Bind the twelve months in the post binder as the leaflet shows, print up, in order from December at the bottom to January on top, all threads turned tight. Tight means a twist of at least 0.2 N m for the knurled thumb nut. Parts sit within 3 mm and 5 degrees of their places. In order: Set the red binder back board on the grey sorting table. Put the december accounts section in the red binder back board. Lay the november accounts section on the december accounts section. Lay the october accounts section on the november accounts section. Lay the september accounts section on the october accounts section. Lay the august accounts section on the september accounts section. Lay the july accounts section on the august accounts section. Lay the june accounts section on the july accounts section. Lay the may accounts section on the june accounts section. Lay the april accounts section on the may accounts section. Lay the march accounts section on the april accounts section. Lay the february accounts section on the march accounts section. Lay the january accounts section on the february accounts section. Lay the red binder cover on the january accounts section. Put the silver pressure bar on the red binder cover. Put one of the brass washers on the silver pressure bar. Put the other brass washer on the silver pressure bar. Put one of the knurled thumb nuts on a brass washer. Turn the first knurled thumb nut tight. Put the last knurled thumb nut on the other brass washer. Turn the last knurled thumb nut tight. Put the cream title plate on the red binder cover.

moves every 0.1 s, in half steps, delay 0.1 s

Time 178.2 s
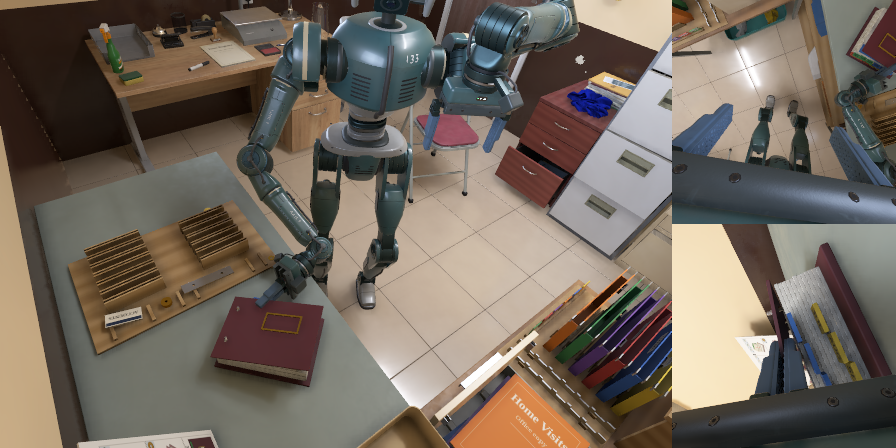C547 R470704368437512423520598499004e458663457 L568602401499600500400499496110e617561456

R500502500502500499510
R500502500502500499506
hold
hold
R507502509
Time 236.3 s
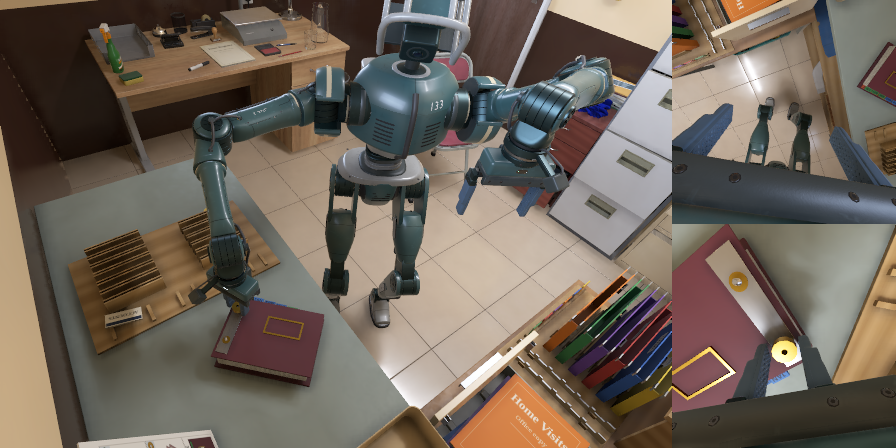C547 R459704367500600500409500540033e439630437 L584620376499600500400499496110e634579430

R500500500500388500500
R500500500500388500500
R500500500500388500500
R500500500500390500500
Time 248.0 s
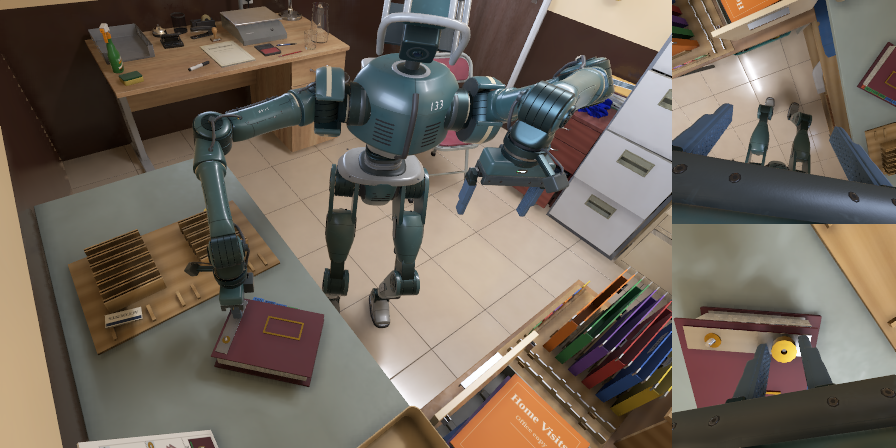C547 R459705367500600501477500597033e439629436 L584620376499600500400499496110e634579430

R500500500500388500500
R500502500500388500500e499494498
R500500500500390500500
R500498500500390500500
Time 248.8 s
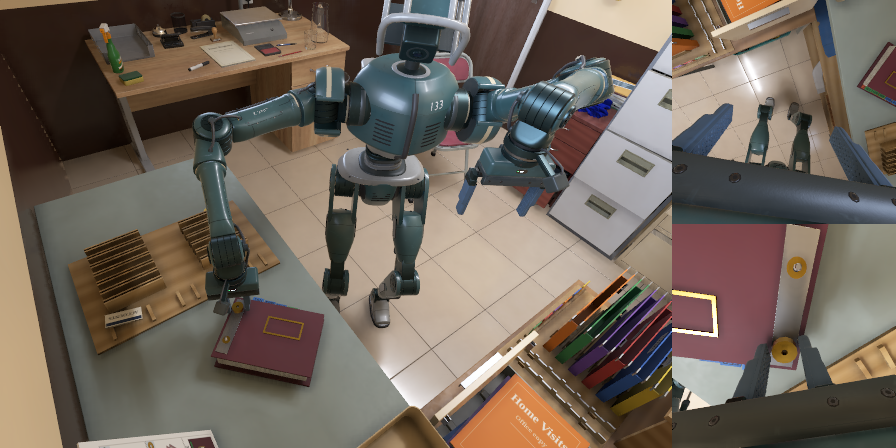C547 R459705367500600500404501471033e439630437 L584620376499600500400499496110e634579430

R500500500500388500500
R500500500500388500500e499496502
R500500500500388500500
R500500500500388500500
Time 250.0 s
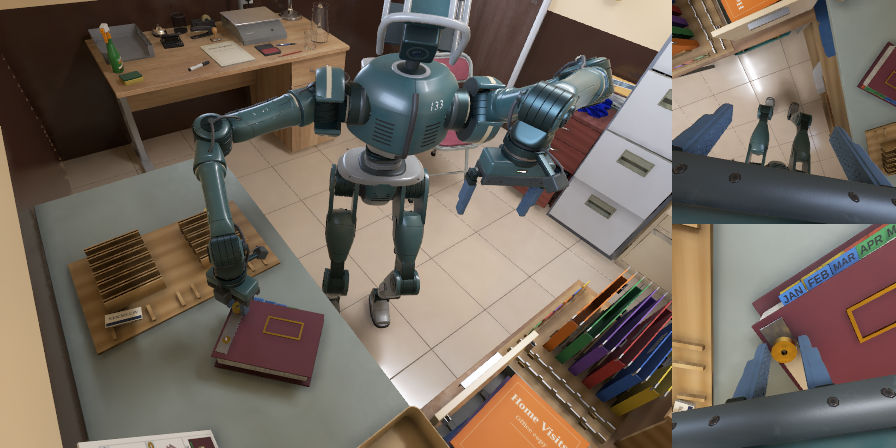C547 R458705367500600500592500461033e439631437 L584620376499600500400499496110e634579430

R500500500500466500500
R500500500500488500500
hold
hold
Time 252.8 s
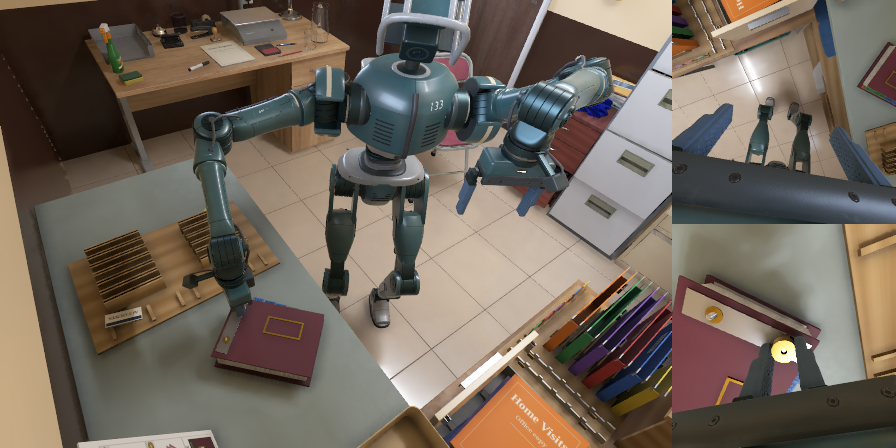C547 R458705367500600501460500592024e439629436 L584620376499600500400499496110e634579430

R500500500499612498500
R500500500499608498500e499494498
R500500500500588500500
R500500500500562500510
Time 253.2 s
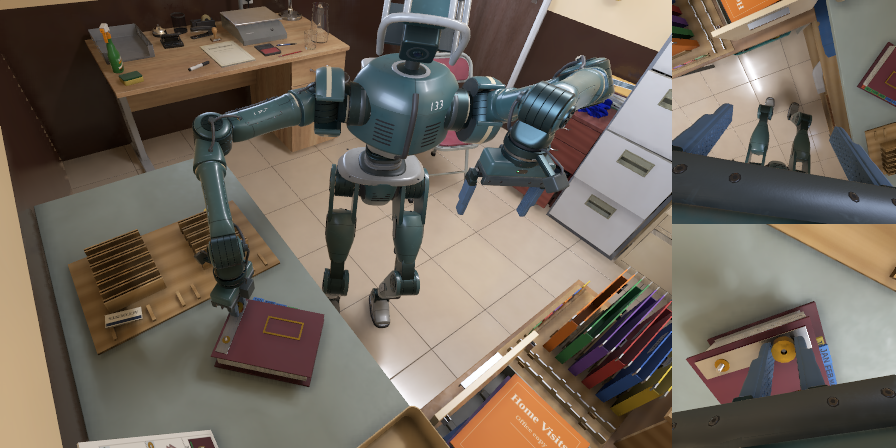C547 R458705367501600500538499592024e439629436 L584620376499600500400499496110e634579430

R500500500500514500509
R500500500500466500500
R500500500500424500500
R500500500500400500500
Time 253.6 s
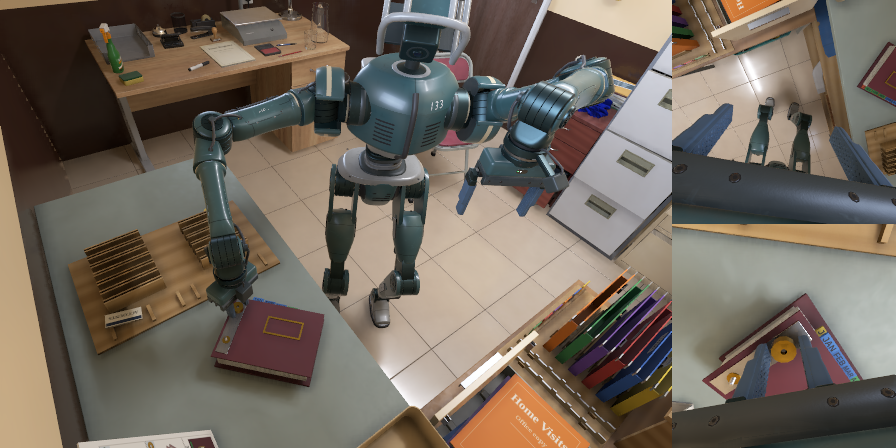C547 R459705367501600500551499586033e439629436 L584620376499600500400499496110e634579430

R500500500500390500500
R500500500500388500500
R500502500500388500500e499494498
R500500500498390501500
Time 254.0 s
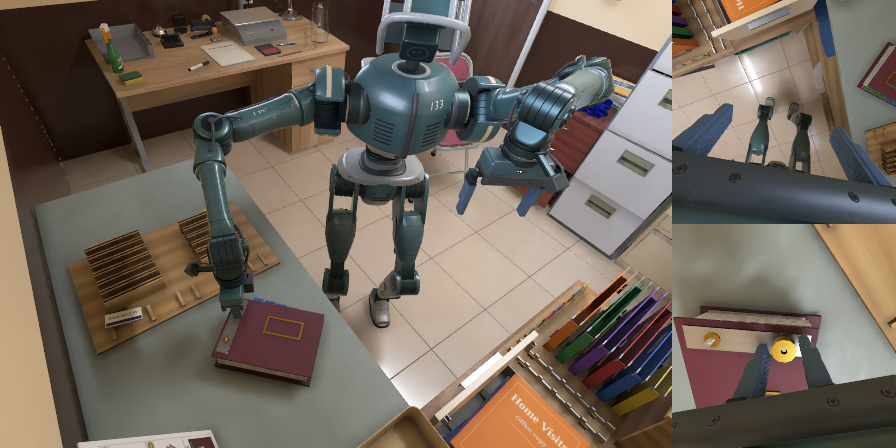C547 R459705367501600501477500597033e439630437 L584620376499600500400499496110e634579430

R500498500498390501500
R500500500501388502500
R500502500501388502500
R500500500500388500500
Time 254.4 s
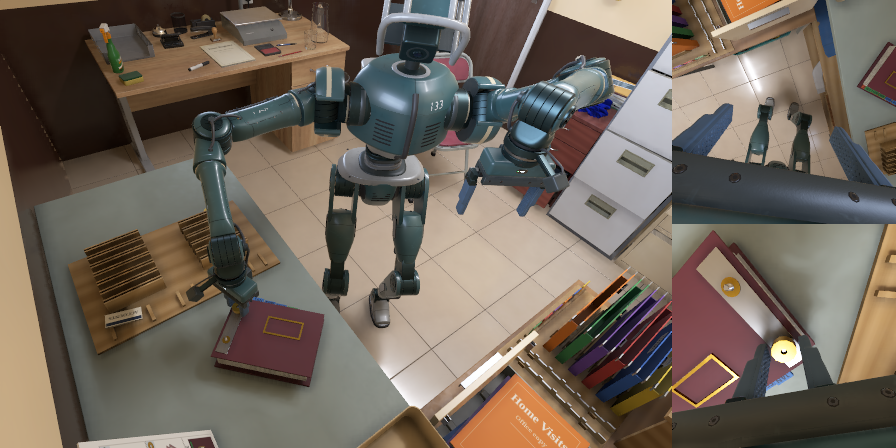C547 R458705367500600500413500550033e439630437 L584620376499600500400499496110e634579430

R500500500500388500500
R500500500500390500500
R500500500500390500500e501494496
R500500500500388500500
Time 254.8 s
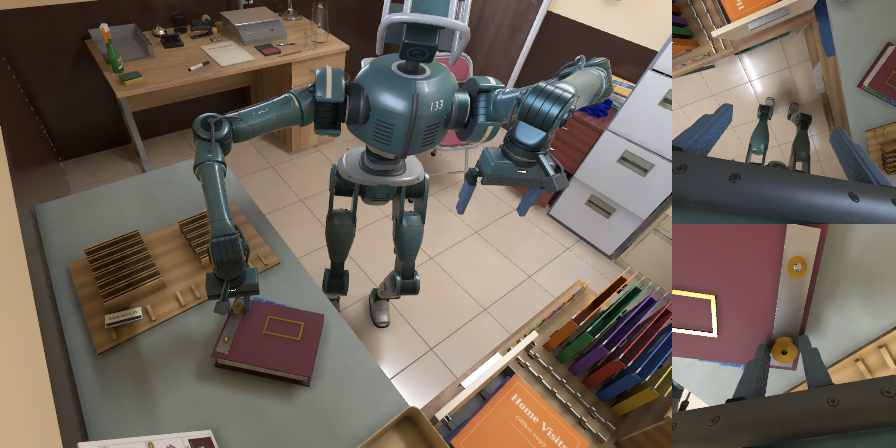C547 R459705367500600500404500471033e439631437 L584620376499600500400499496110e634579430

R500500500500388500500
R500500500501388502500
R500500500501388502500
R500500500500388500500
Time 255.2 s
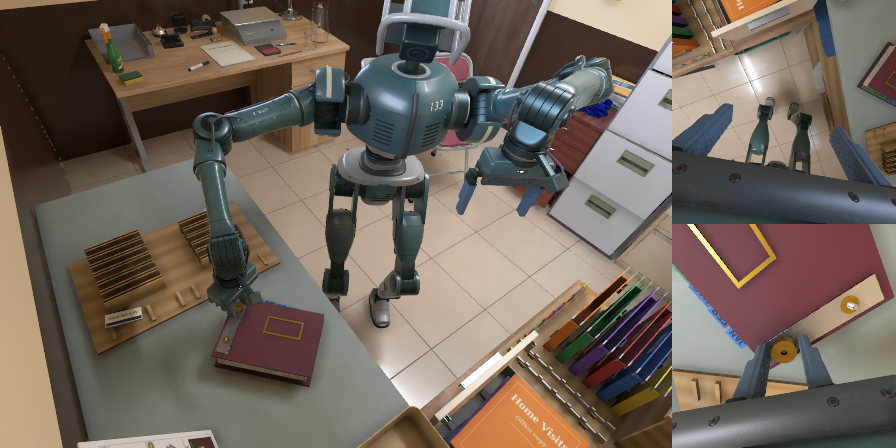C547 R458705367500600500456500410033e439630437 L584620376499600500400499496110e634579430

R500500500500390500500
R500500500500390500500
R500500500500390500500e501494496
R500500500500390500500
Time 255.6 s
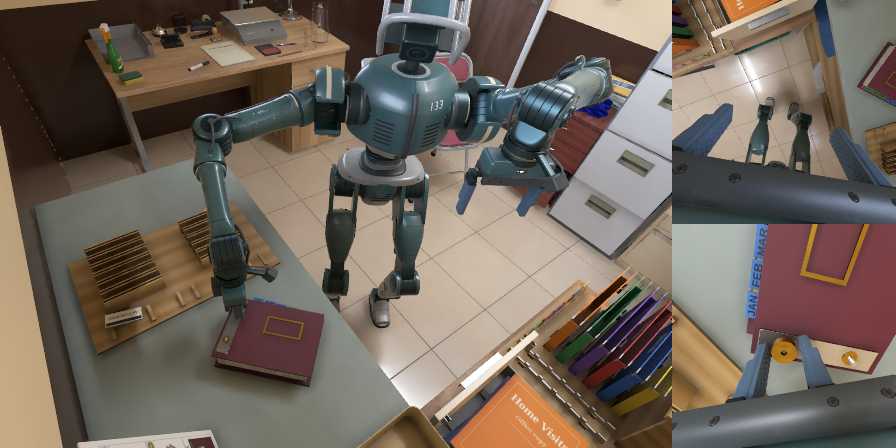C547 R459705367500600500536500407033e438631437 L584620376499600500400499496110e634579430

R500500500500388500500
R500500500501390502500
R500500500501410502500
R500500500500436500500
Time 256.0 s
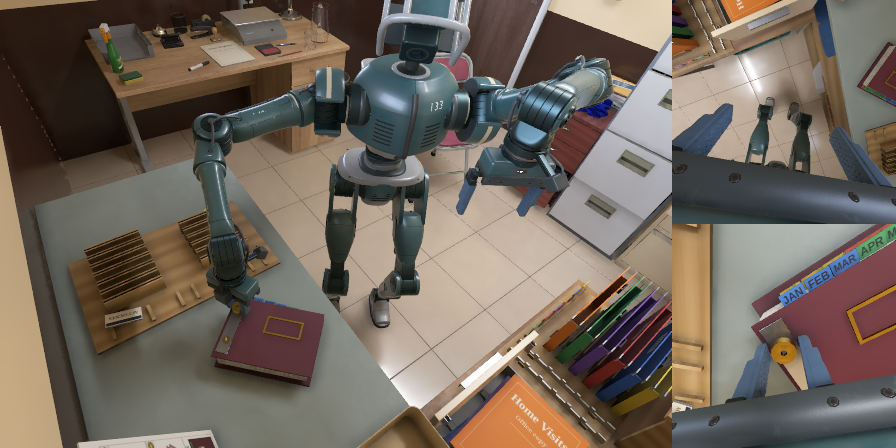C547 R458705367501600500592499462033e438631437 L584620376499600500400499496110e634579430

R500500500500466500500
hold
R500500500
hold
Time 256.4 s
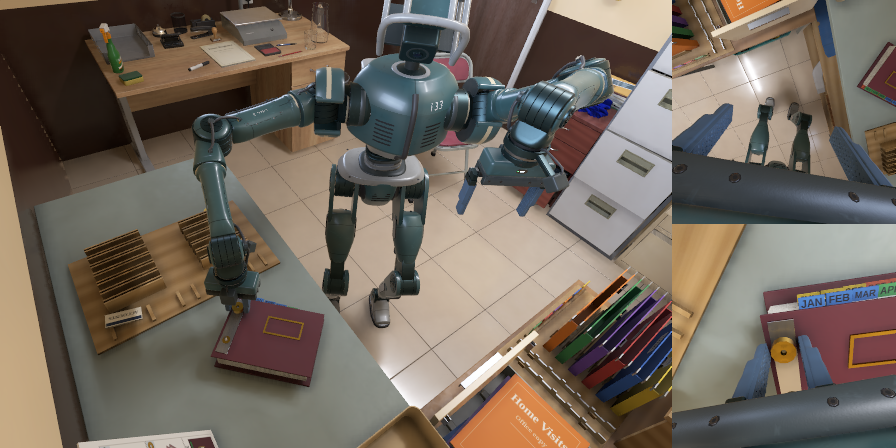C547 R458705367501600500600499491033e438631437 L584620376499600500400499496110e634579430

R500500500500504500485
R500500500500522500500
R500500500500548500500
R500500500500576500500
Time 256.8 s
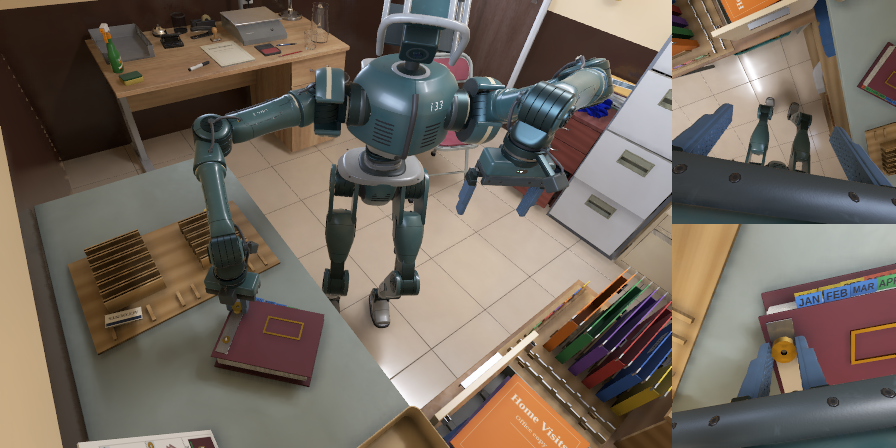C547 R458705367500600500598500480026e438631437 L584620376499600500400499496110e634579430

R500500500500598500500e501494498
R500500500499608498500
R500500500499610498500
R500500500499612498500
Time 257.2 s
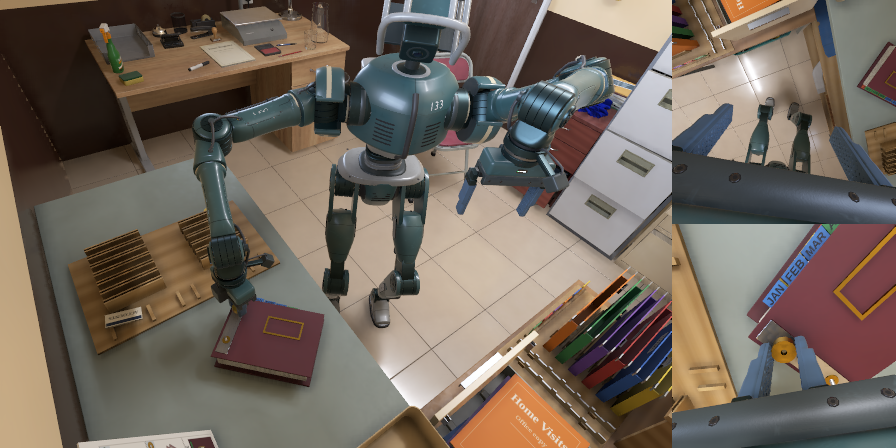C547 R458705367500600500561500421026e439630437 L584620376499600500400499496110e634579430

R500500500500614500500
R500500500500612500500
R500500500500612500500e500494500
R500500500500612500500
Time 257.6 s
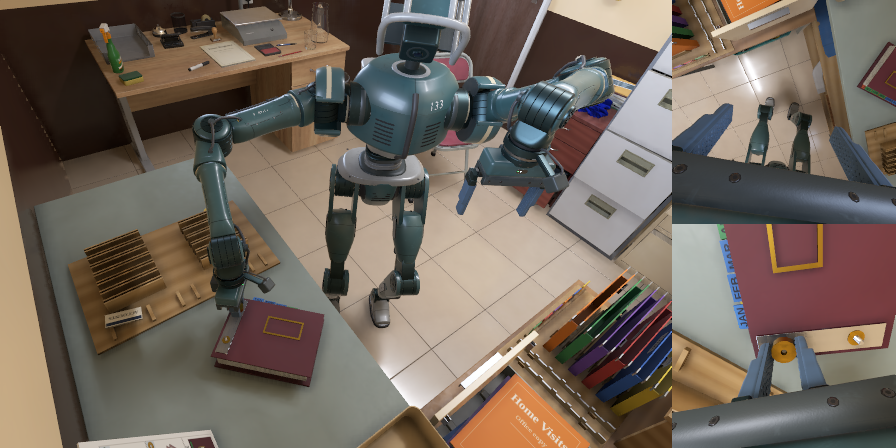C547 R458705367500600500484500401026e439631437 L584620376499600500400499496110e634579430

R500500500500608500500
R500500500498582501500
R500500500498554501500
R500500500500540500500
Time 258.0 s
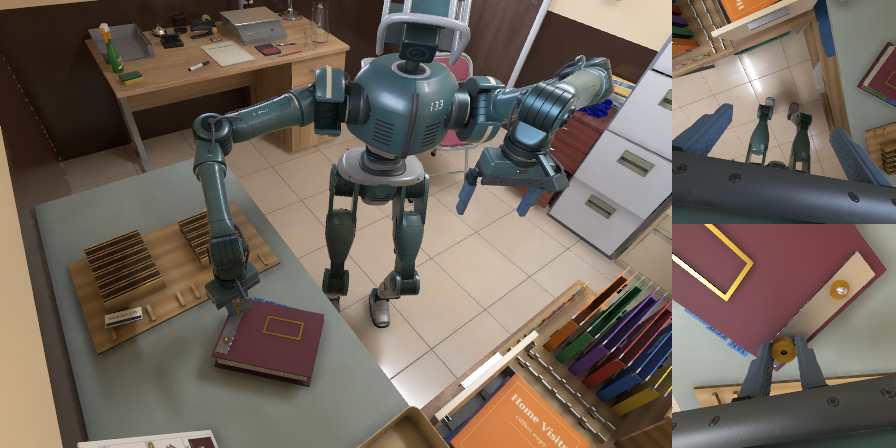C547 R458705367500600500426500433026e439630437 L584620376499600500400499496110e634579430

R500500500500538500500
R500500500500500500500
hold
hold
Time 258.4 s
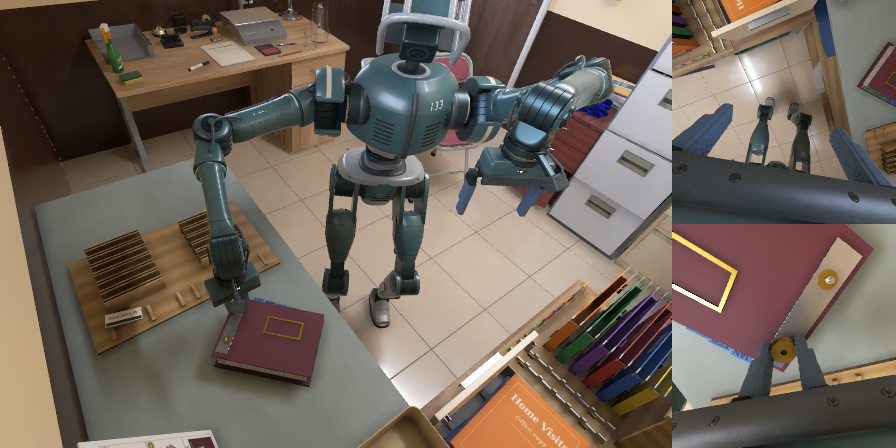C547 R458705367500600500418500442026e439631437 L584620376499600500400499496110e634579430

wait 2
R500500500500500500490
R500500500500508500500
R500500500500518500500
R500500500500524500500
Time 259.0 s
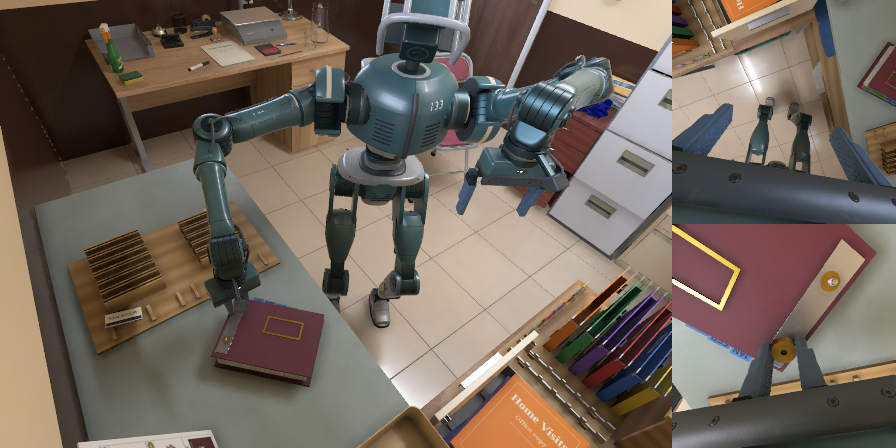C547 R458705367500600500418500443025e439631437 L584620376499600500400499496110e634579430

R500500500500526500500
R500500500500526500500
R500500500500524500500
hold
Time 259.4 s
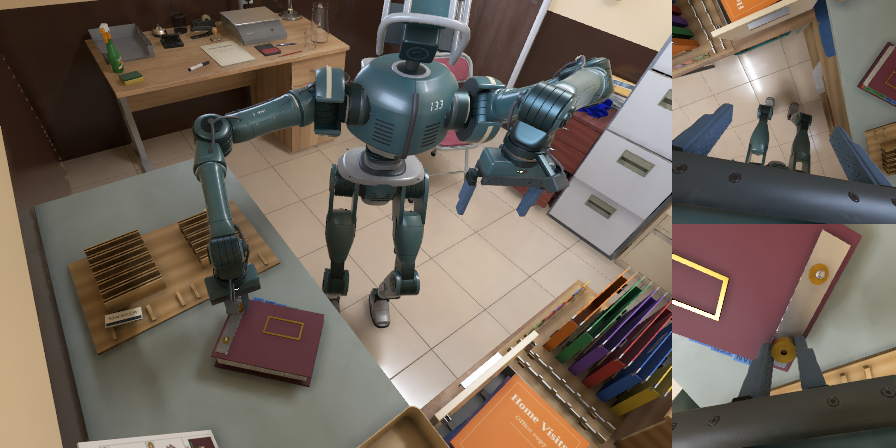C547 R458705367500600500409500458026e439631437 L584620376499600500400499496110e634579430

R500500500500506500500
hold
hold
R500500500500512500500
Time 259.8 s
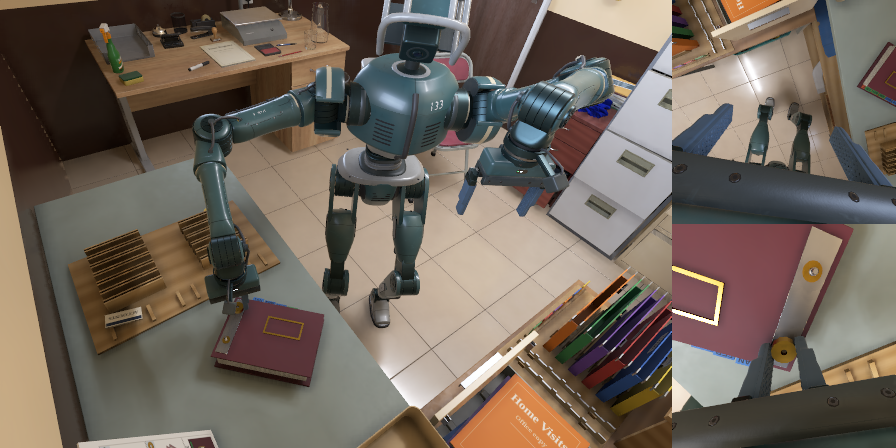C547 R458705367500600500407500463026e439631437 L584620376499600500400499496110e634579430

R500500500500520500500
R500500500500524500500
R500500500500522500500
R500500500500516500500
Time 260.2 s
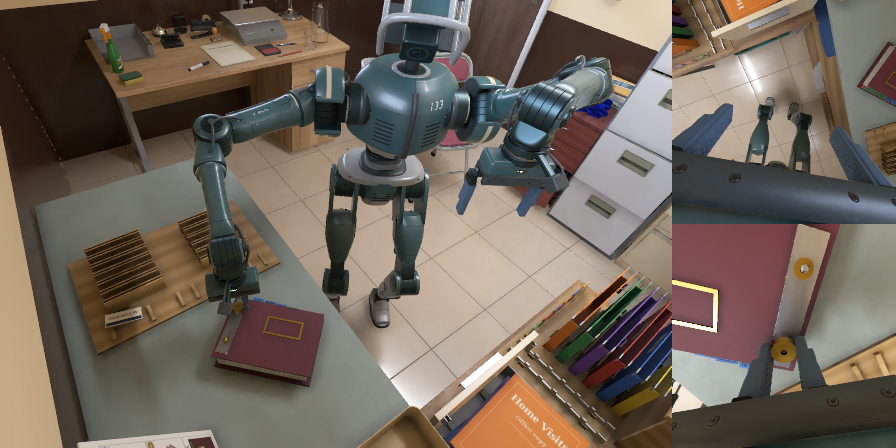C547 R458705367500600500403500475026e439631437 L584620376499600500400499496110e634579430

hold
hold
R500500500500514500500
R500500500500524500500
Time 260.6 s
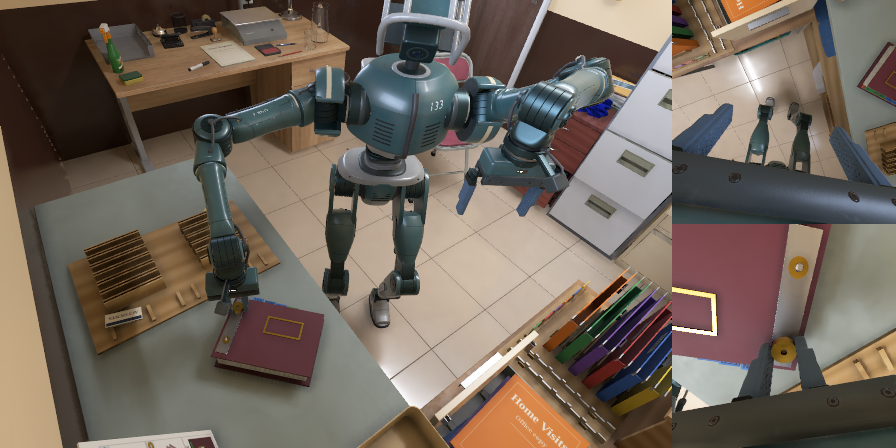C547 R458705367500600500402500479026e439631437 L584620376499600500400499496110e634579430

R500500500500520500500
hold
hold
R500500500500514500500
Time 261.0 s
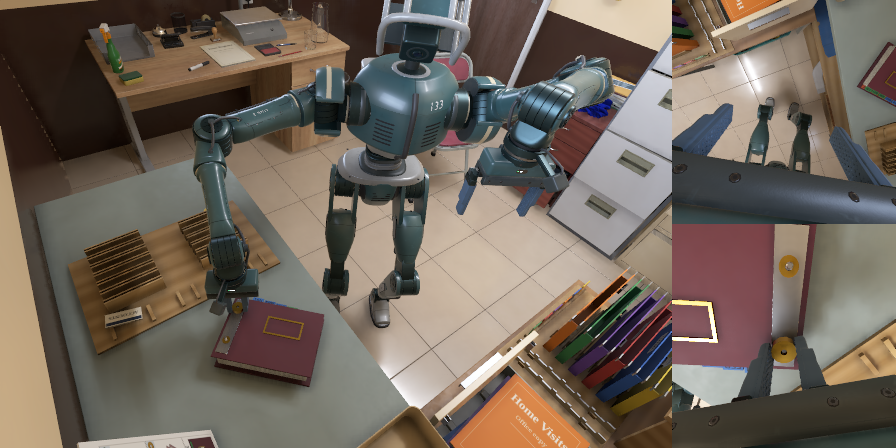C547 R458705367500600500401500489026e439631437 L584620376499600500400499496110e634579430

R500500500500522500500
R500500500500516500500
hold
hold
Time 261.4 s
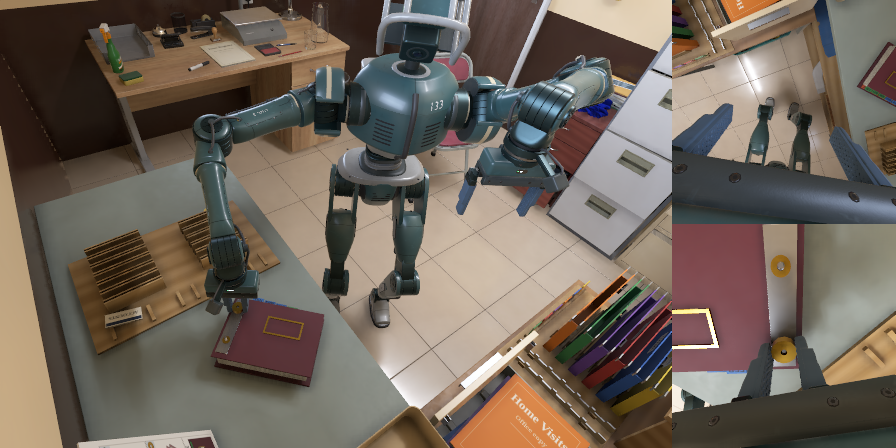C547 R458705367500600501400500498026e439631437 L584620376499600500400499496110e634579430

R500500500500514500500
R500500500500526500500
R500500500500530500500
R500500500500528500500
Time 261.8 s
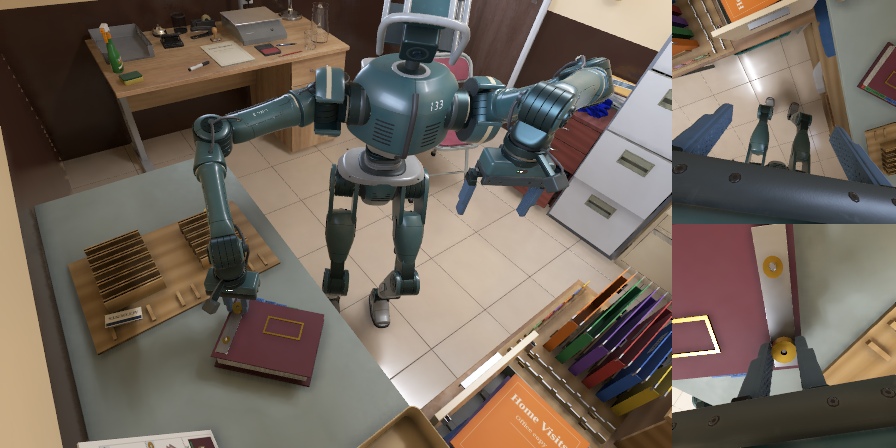C547 R458705367500600501400500510026e439631437 L584620376499600500400499496110e634579430

R500500500500516500500
hold
hold
R500500500500510500500
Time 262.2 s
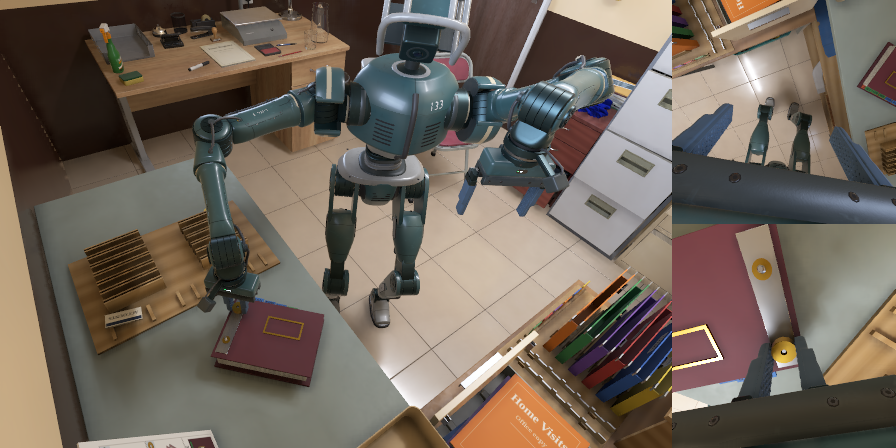C547 R458705367500600501402500519025e439631437 L584620376499600500400499496110e634579430

R500500500500520500500e500492500
R500500500500524500500
R500500500500524500500
R500500500500524500500
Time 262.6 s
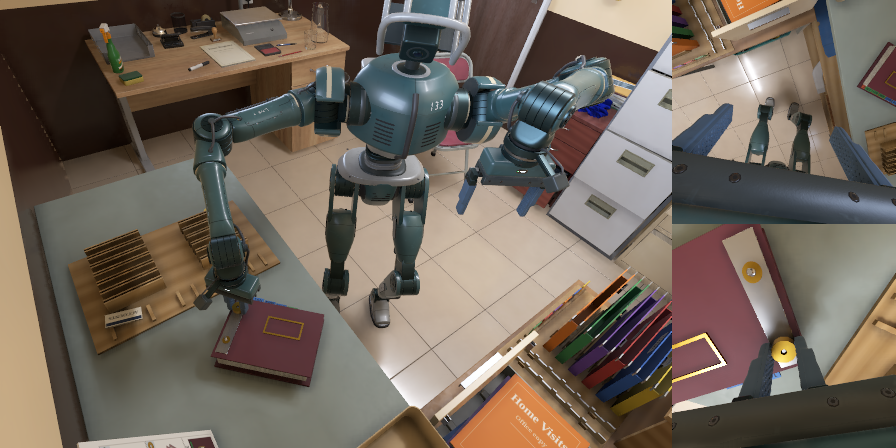C547 R458705367501600501406500533025e439630437 L584620376499600500400499496110e634579430

R500500500498522501500
hold
R500500500500508500500
hold
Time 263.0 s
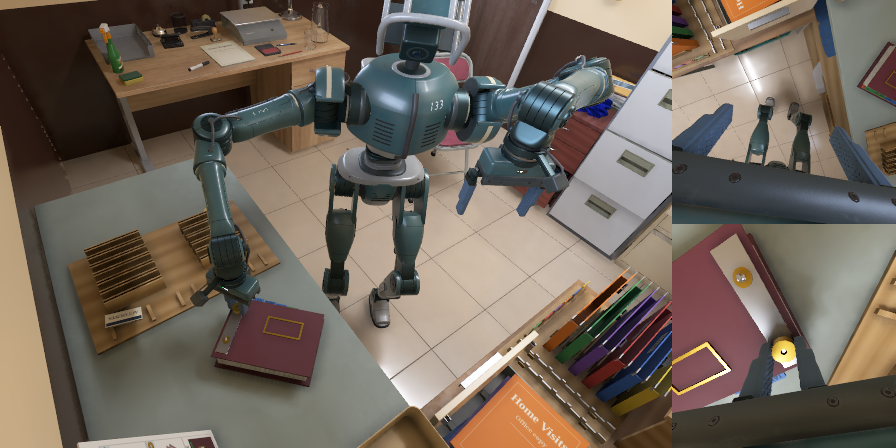C547 R458705367500600500410500543024e438630437 L584620376499600500400499496110e634579430

hold
R500500500500502500511
hold
hold
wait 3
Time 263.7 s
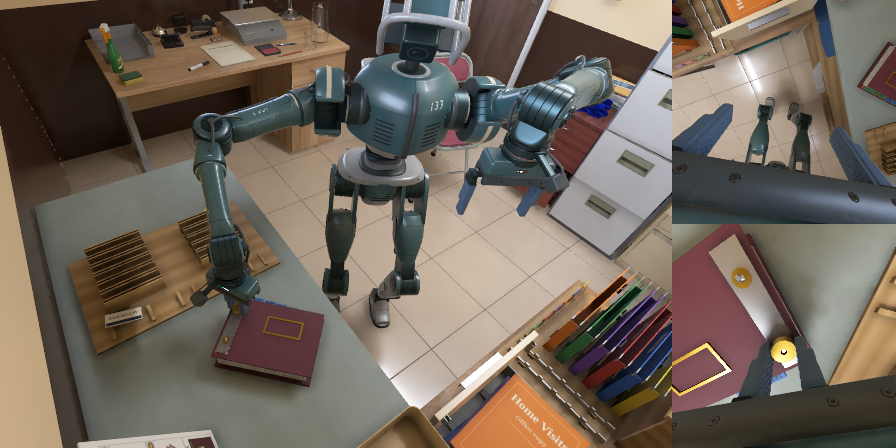C547 R458705367500600500410500544030e439630437 L584620376499600500400499496110e634579430

R500496500
R498472501500498500500
R496450509501492502500
R480450545503478503500
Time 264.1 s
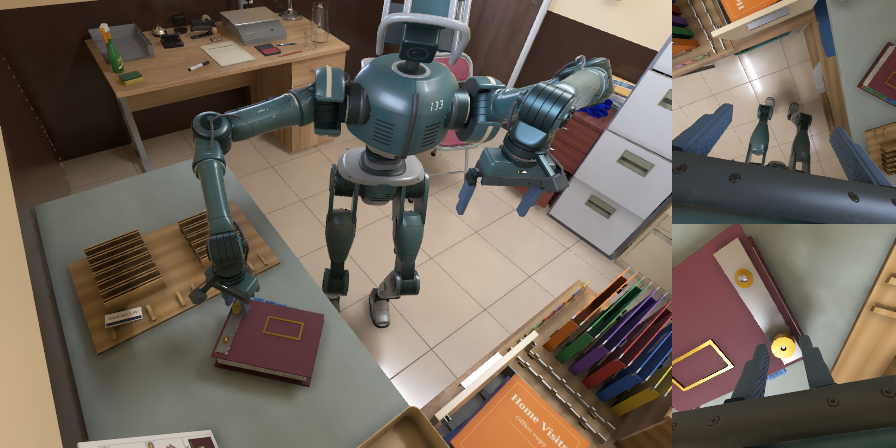C547 R458701368500600500410500543035e438630437 L584620376499600500400499496110e634579430

R461464582505466505503
R451474605505464505500
R449480614505468503500
R450484616504470501500
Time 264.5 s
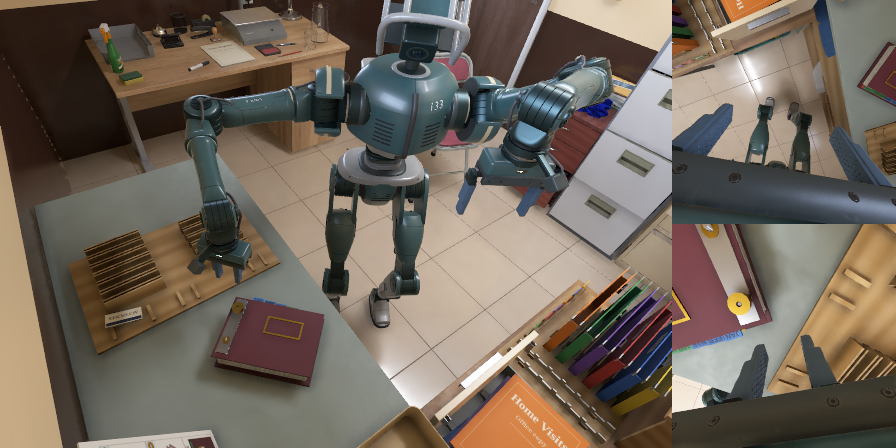C547 R450694385497600502402496521038e430627451 L584620376499600500400499496110e634579430

R448488617504472501500
R446494617504474501500
R447496619504474499500
R448500617501474498500e507522627
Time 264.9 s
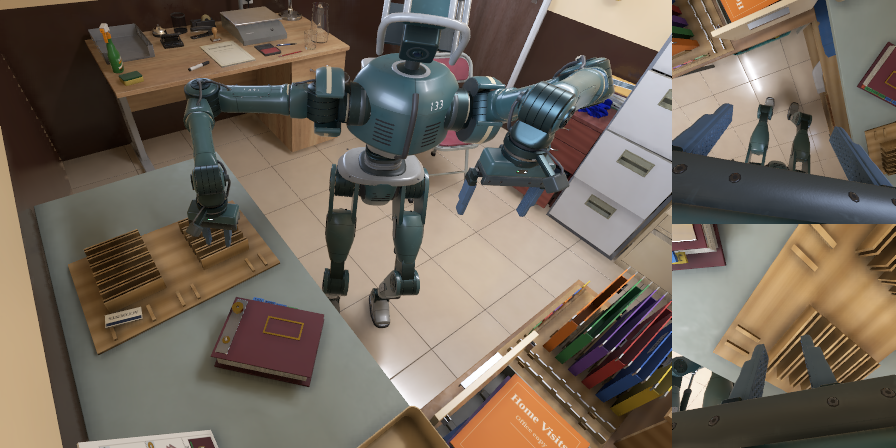C547 R439692410496600503400496501038e424629477 L584620376499600500400499496110e634579430

R448504617502474499500e517524626
R448510617501474498500e529522623
R449512614501476498500e538514620
R451518612501476498500e545512606
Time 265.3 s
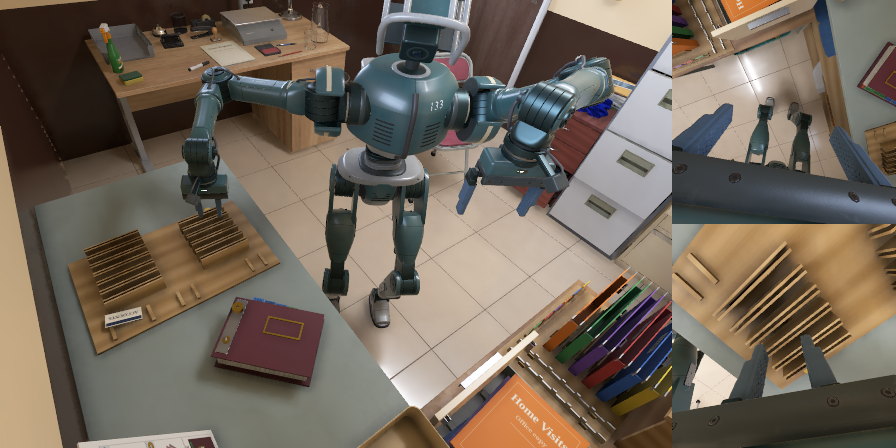C547 R428693435497600503402497482038e427634505 L584620376499600500400499496110e634579430

R454522602499476498500e547504593
R461524584499478496500e541500571
R471526565499480496500e533500549
R480528545499482498500e524504533
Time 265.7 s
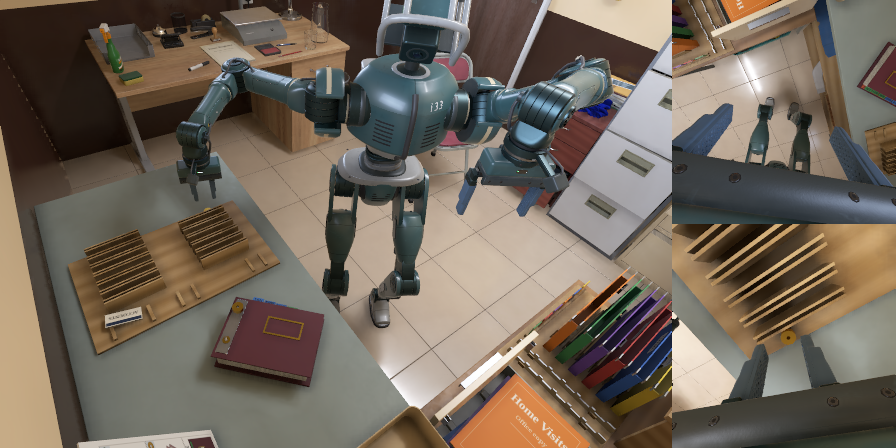C547 R419697455499600501406499466038e437635525 L584620376499600500400499496110e634580430

R486530531499484498500e517506522
R492520517499490498500
hold
hold
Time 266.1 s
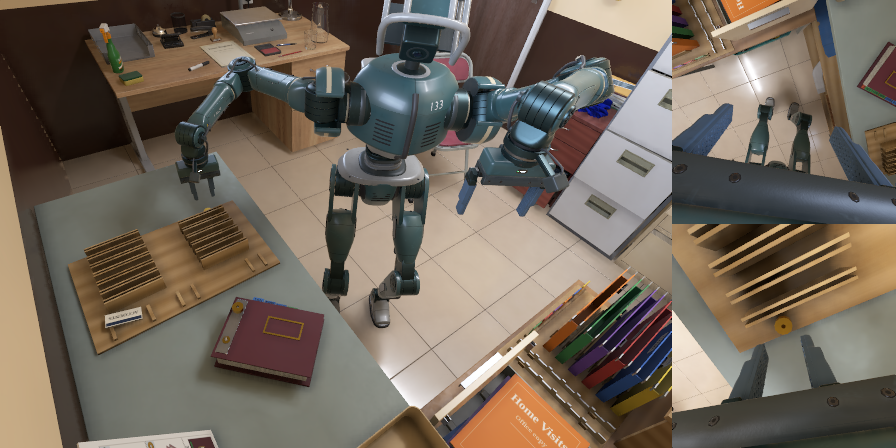C547 R417702460500600500410500457038e441636530 L584620376499600500400499496110e634579430

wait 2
R501526498500504500500
R501552496499508498500
R501556498499508498500
R502548499e495512491
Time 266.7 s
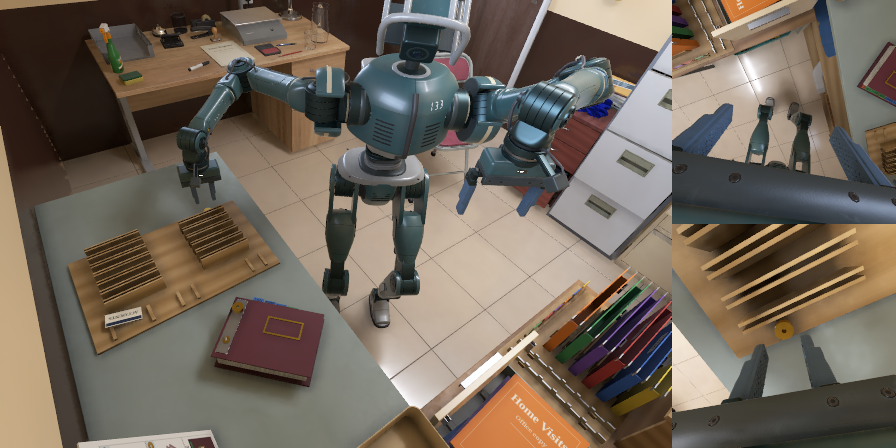C547 R417708460501600500409501459038e440637529 L584620376499600500400499496110e634579430

R500538500e498516494
R499532498
R500526500
R500520500
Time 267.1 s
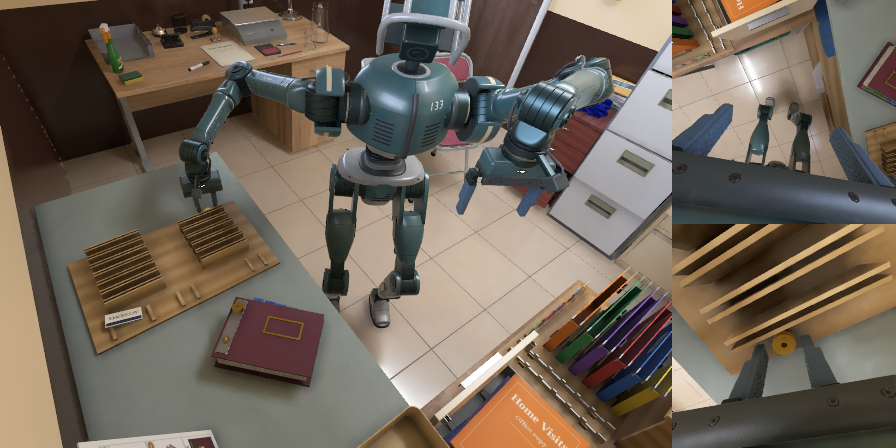C547 R417716460501600500408501461038e439639528 L584620376499600500400499496110e634579430

R500510500
hold
hold
R500500500500500500462
hold
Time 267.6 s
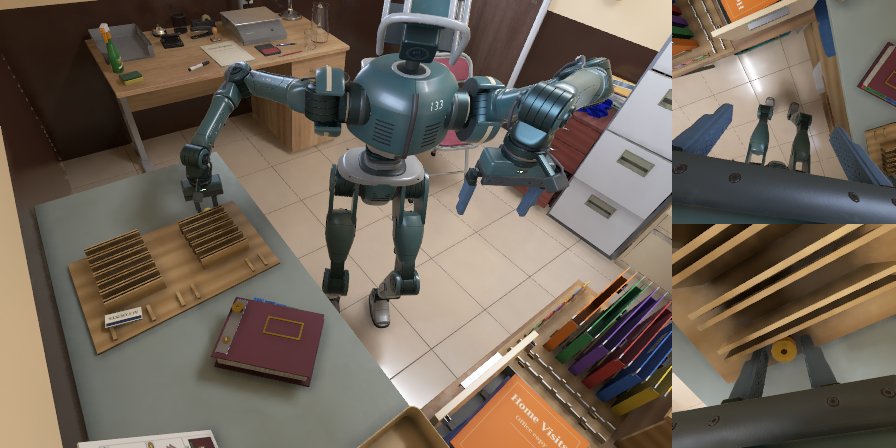C547 R417719460501600500408501461038e439640527 L584620376499600500400499496110e634579430

hold
hold
hold
hold
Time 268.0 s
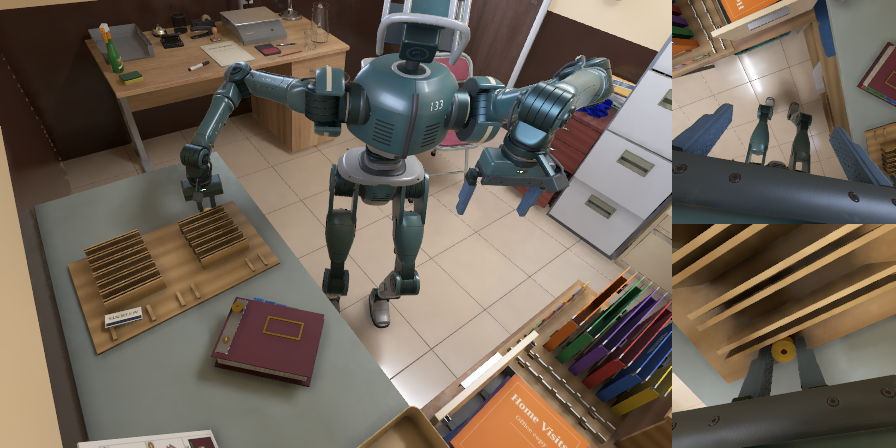C547 R417719460501600500408501461025e438640527 L584620376499600500400499496110e634579430

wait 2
R500486500
R500468500
R500446500e508492512
R503432495e508494512
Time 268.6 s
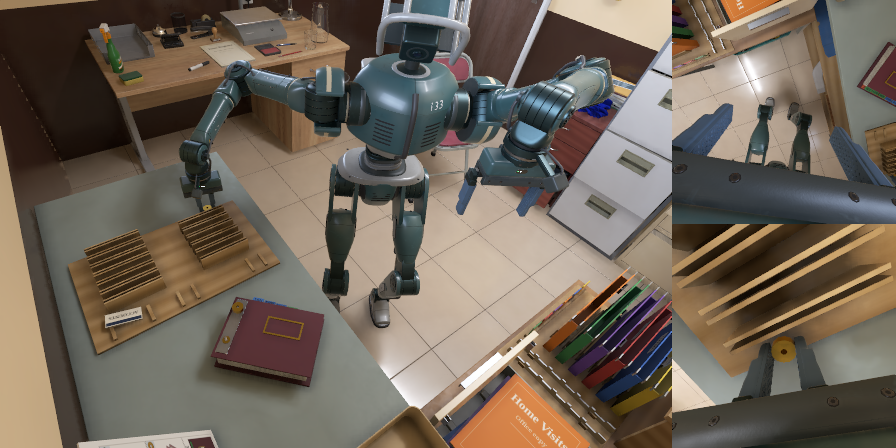C547 R417715460501600500408501461025e439639528 L584620376499600500400499496110e634579430

R512430468496498495500
R522442438493494490500
R531468404492492488500
R537492381493494491500e450502410
